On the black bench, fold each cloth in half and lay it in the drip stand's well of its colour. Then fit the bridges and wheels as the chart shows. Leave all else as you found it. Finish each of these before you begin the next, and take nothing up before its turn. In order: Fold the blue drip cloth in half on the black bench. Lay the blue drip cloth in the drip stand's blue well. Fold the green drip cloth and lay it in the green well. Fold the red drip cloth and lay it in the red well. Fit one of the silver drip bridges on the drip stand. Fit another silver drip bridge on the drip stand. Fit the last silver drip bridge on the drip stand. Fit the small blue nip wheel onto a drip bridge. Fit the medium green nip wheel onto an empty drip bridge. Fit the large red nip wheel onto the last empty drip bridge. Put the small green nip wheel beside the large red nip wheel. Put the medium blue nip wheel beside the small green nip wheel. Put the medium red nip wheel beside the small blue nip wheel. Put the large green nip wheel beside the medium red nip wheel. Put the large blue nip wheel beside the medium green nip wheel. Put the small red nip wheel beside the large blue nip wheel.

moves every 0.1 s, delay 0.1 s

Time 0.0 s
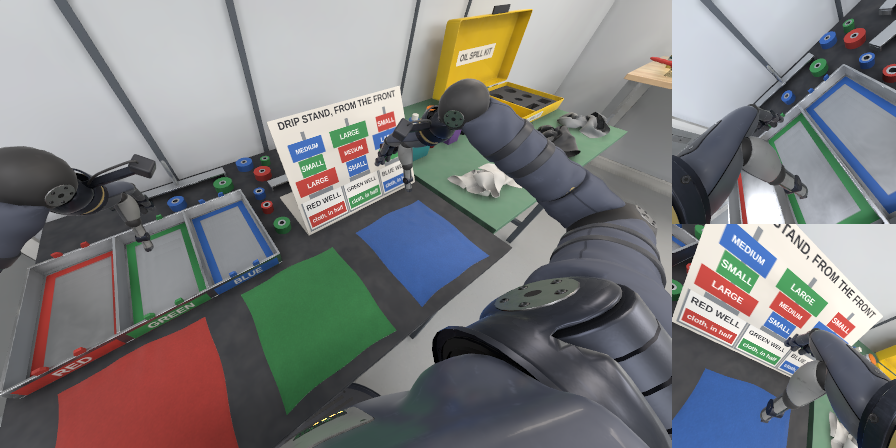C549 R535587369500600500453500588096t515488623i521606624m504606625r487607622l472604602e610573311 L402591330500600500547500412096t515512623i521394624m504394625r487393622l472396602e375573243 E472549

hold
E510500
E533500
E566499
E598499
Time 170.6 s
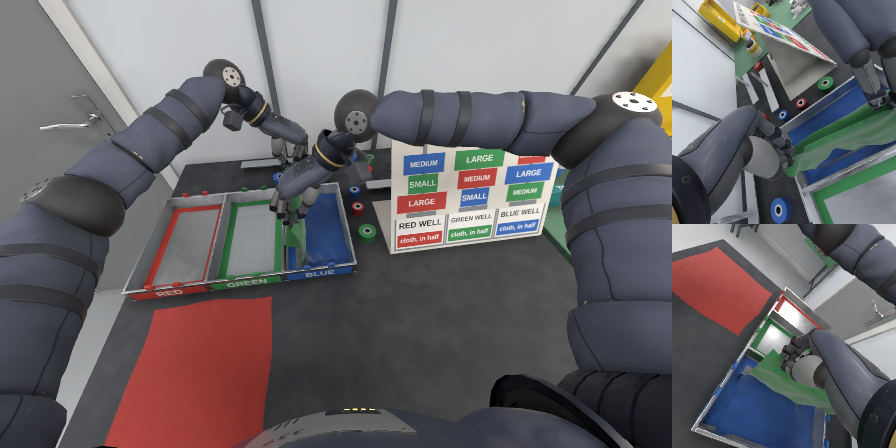C551 R483590329500600500401500485000t517562618i521574625m504579624r487572622l472575609e584539320 L474590372500600500401500485000t515467623i521459622m504456624r487453622l472451609e412558304 E492550

hold
hold
hold
hold
hold
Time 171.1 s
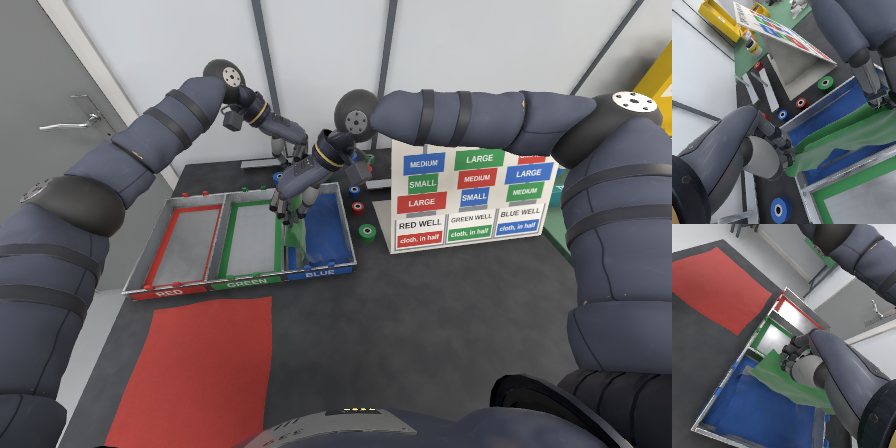C551 R483590329500600500401500485000t517562618i521574625m504579624r487572622l472575609e584539320 L474590372500600500401500485000t515467623i521459622m504456624r487453622l472451609e412558304 E492550

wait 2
R496501499 L497501500
R493502499 L493502499
R489504499e490497503 L489504498
R486506498 L487506498
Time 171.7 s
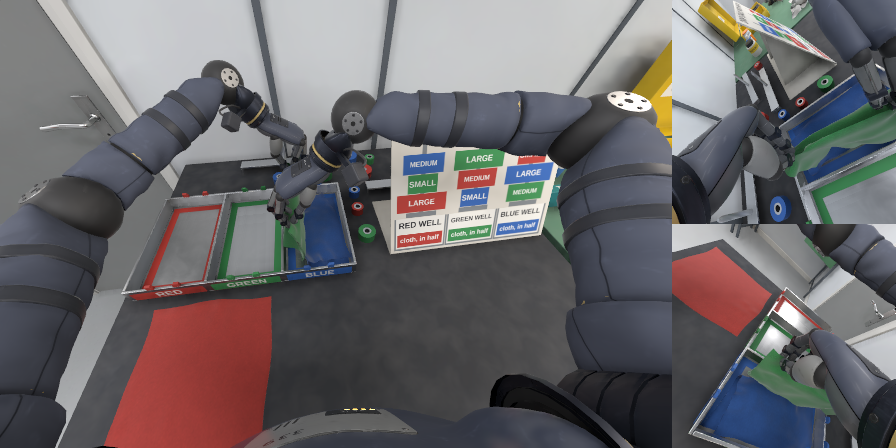C551 R481591329500600500401500486000t517562618i521574625m504579624r487572622l472575609e581538321 L472591371500600500401500485000t515467623i521459622m504456624r487453622l472451609e410559303 E492550

R485506497 L485507498
R486507498 L486507498
R487507498 L487507498
R487507498 L487507499
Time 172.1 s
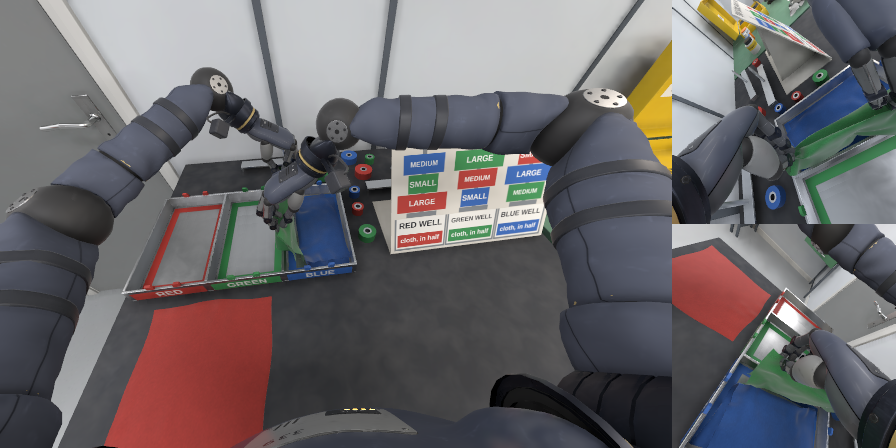C551 R475594328500600499401500485000t517562618i521574625m504579624r487572622l472575609e576539323 L466594370500600500401500485000t515467623i521459622m504456624r487453622l472451609e406561301 E492550

R487508498500500501500 L487508499
R487508498500500502500 L487508498499500501500
R488509498500500503500 L488509498
R489509498500500503500 L488509498500500502500
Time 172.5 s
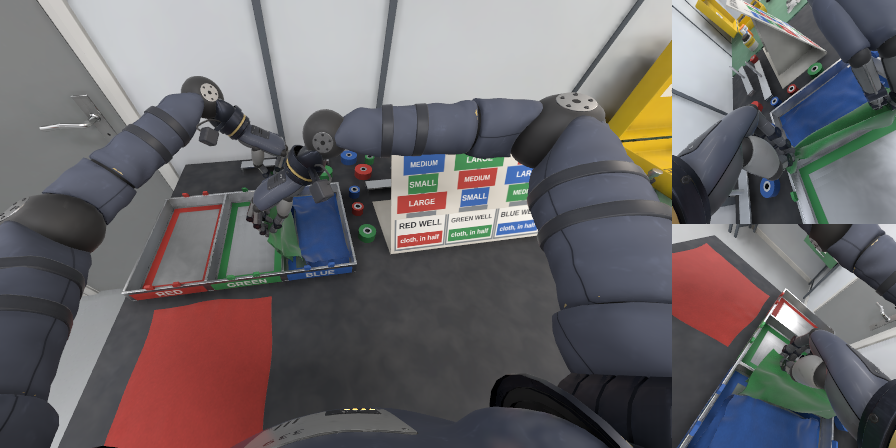C551 R469597328499600499401498485000t517562618i521574625m504579624r487572622l472575609e571542324 L460597370499600500401499486000t515467623i521459622m504456624r487453622l472451609e404563300 E492550

R489510498500500503500 L488509498500500502500
R489510498500500503500e492506502 L489509498499500502500
R489510498500500503500e492506502 L489511498499500502500
R489510499500500503500e492508502 L489511499500500502500
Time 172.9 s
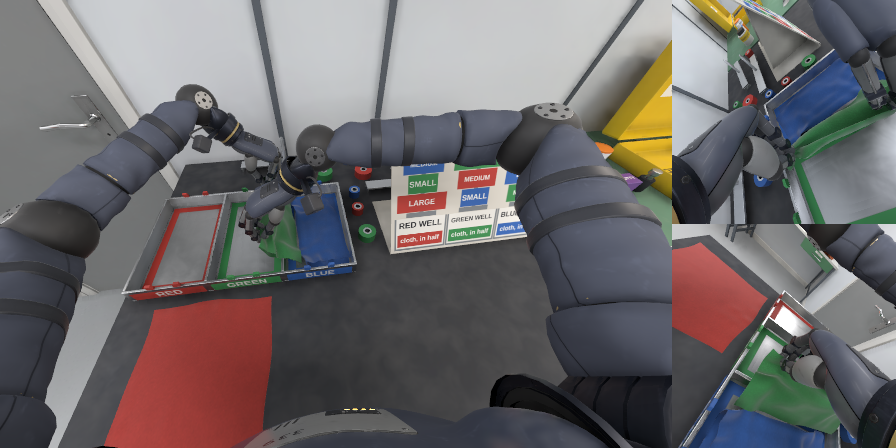C551 R464602327494600499401494485000t517563618i521574625m504579624r487572622l472575609e568545325 L455601369496600499401496485000t515467623i521459622m504456624r487453622l472451609e402564298 E492550

R489511498499500503500e492509502 L489510499500500502500
R489511498499500503500e495507501 L489510498500500503500
R490510498500500504500e495508501 L489510498500500504500
R489510498500500504500 L489509498499500505500
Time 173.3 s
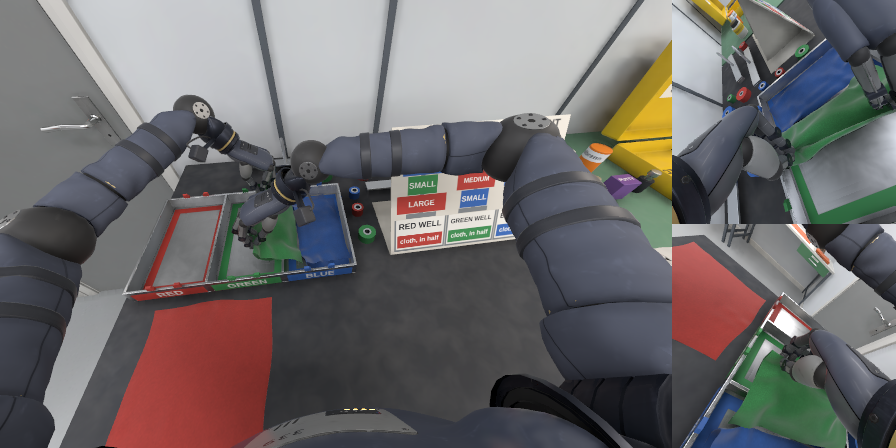C551 R459606326490599498402490486000t517563618i521574625m504579624r487572622l472575609e565548326 L450606368492600499401492485000t515467623i521459622m504456624r487453622l472451609e400565297 E492550

R489509497499500505500 L490508498499500505500
R489510497499500505500 L489510497499500505500
R489510498500500505500 L489510497499500505500
R489510497500500504500 L489509497500500506500
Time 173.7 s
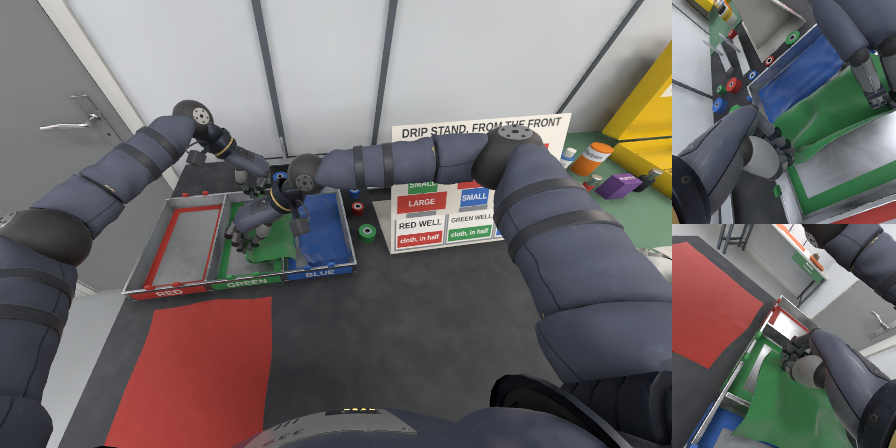C551 R454611325483598497403483486000t517563618i521574625m504579624r487572622l472575609e563554326 L445610367485599498402485486000t515467623i521459622m504456624r487453622l472451609e399566296 E492550

R489510497500500504500 L489510497500500506500
R489510497499500505500 L490510497499500505500
R489510497499500505500 L490509498499500505500
R489509497499500505500 L489509498499500505500e497497498
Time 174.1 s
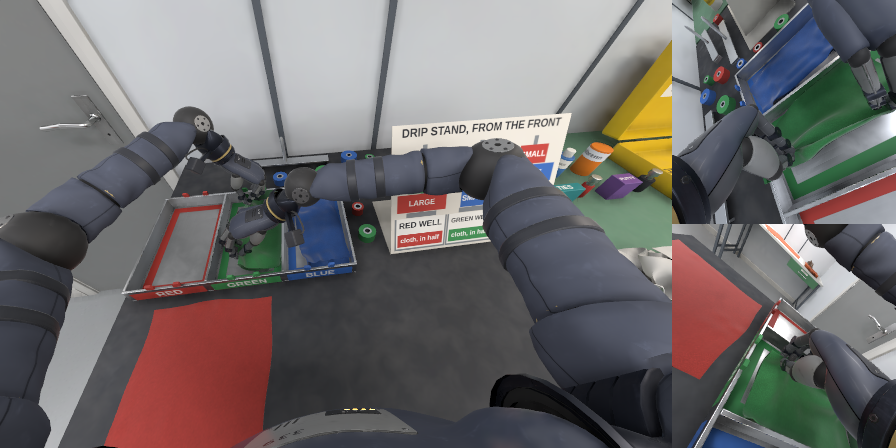C551 R449615324476597496404476486000t517563618i521574625m504579624r487572622l472575609e560560326 L440615366477597497404477486000t515467623i521459622m504456624r487453622l472451609e398566295 E492550

R490508497500500504500 L490508497499500505500
R492507497500500503500 L491506497500500504500
R494505498500500503500 L494504498500500503500
R496504499 L496504499
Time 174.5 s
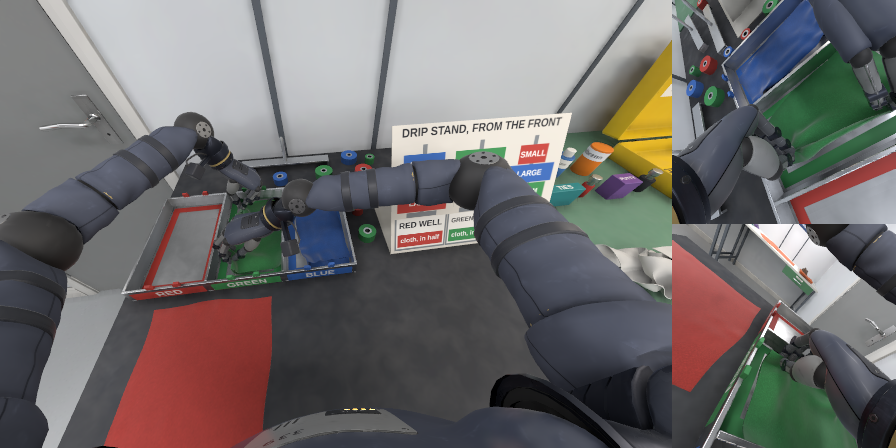C551 R444619323471596496405471486000t517563618i521574625m504579624r487572622l472575609e558564325 L435618365471595496406470486000t515467623i521459622m504456624r487453622l472451609e396565295 E492550

R498502500500500501500 L498502500
hold
hold
hold
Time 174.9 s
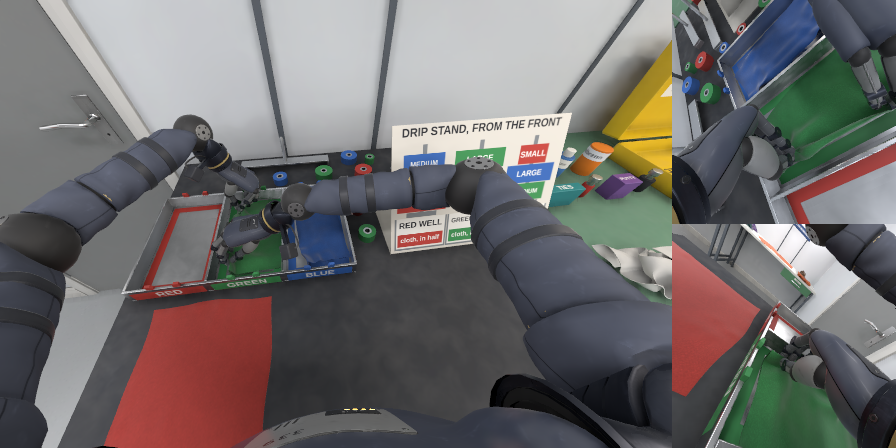C551 R443619323470595496406469486000t517563618i521574625m504579624r487572622l472575609e558565325 L434618365470595496406469486000t515467623i521459622m504457624r487453622l472451609e396566294 E492550

R500500499
R499501499 L500501500
R498502499 L498502500
R497503499 L497503499
R496503499 L497503499
R497503499 L497503499
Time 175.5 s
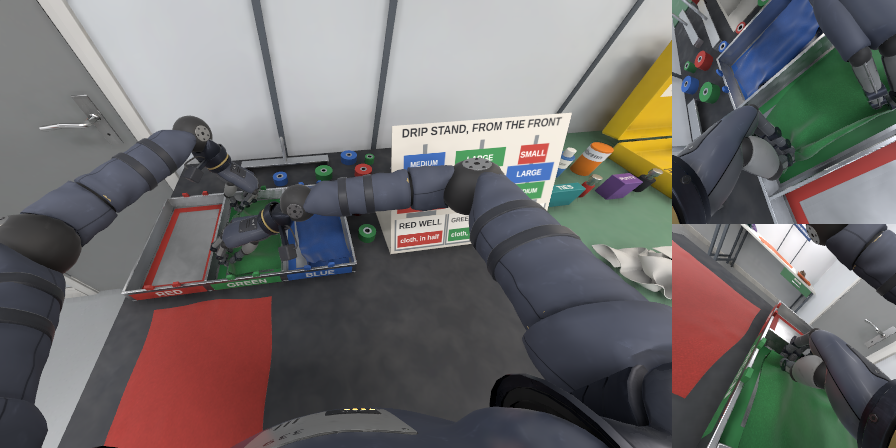C551 R442620322470595496406469486000t517563618i521574625m504579624r487572622l472575609e557566325 L434619365470595496406469486000t515467623i521459622m504456624r487453622l472451609e396566294 E492550

R498502500 L498502500
R499501500 L499502500
R499501500 L499501500
hold
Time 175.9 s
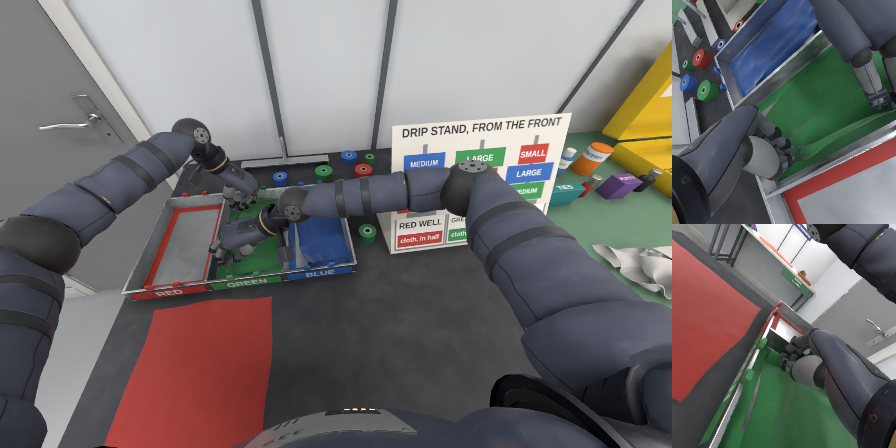C551 R442621322470595496406469486000t517563618i521574625m504579624r487572622l472575609e556567325 L433621365470595496406469486000t515467623i521459622m504456624r487453622l472451609e396567294 E492550

hold
hold
Rt501495500
hold
Rt501495501
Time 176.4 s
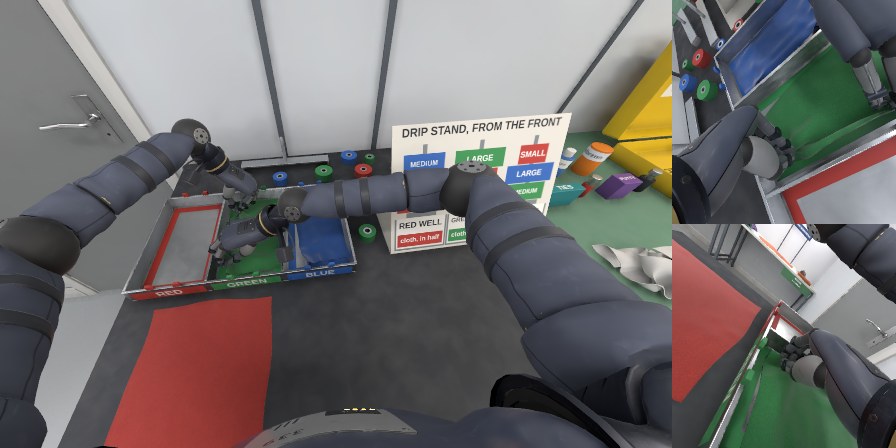C551 R441621322470595496406469486000t517560618i522572625m504579624r487572622l472575609e556567325 L433620365470595496406469486000t515467623i521459622m504456624r487453622l472451609e396567294 E492550

Rt500493501
Rt499491502
Rt499491502
Rt498488503
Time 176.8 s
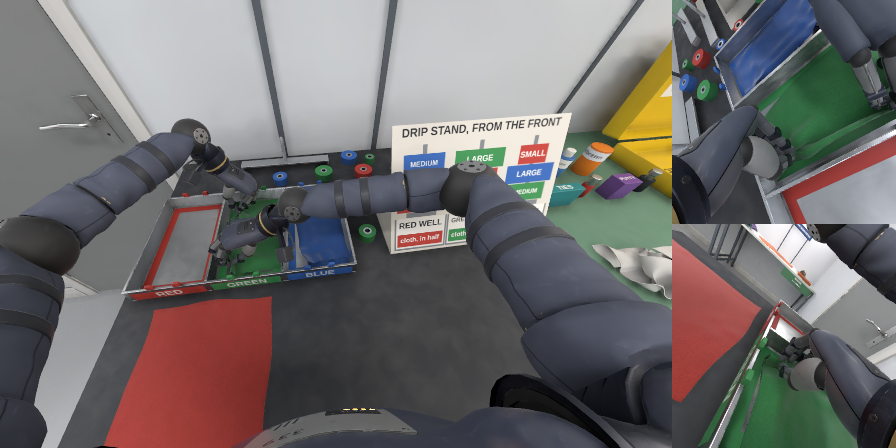C551 R441621322470595496406469486005t516551620i521565624m504578624r487572622l472575609e556567325 L433620365470595496406469486000t515467623i521459622m504456624r487453622l472451609e396567294 E492550

Rt498487503
Rt498487503
Rt498489502
hold
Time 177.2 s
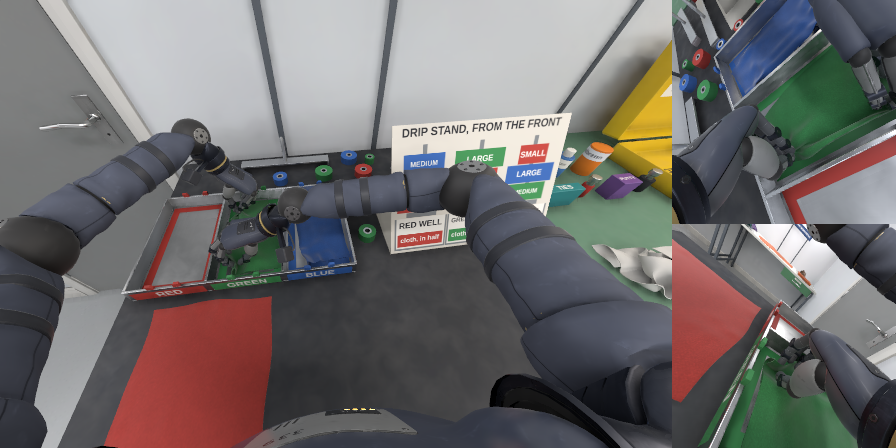C551 R441621322470595496406469486016t513538623i521562623m504578624r487572622l472575609e556567325 L433620365470595496406469486000t515467623i521459622m504456624r487453622l472451609e396567294 E492550

hold
Li500496502m500495501r500496500l499496500
Rt500496501
Li500496501r500496500
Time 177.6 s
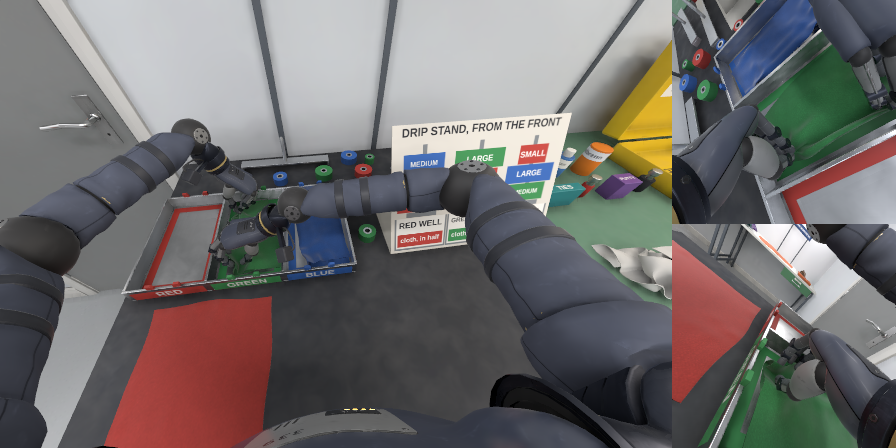C551 R441621322470595496406469486019t513536623i521562623m504578624r487572622l472575609e556566325 L433620365470595496406469486000t515464622i521455624m504453625r487451622l471449609e396567294 E492550

Li499496501m500495500r501496500l500496500
Li499496501r501496500l500496500
Lm500495500r501496500l500496500
Li500496501m500495500r500496500l500495500
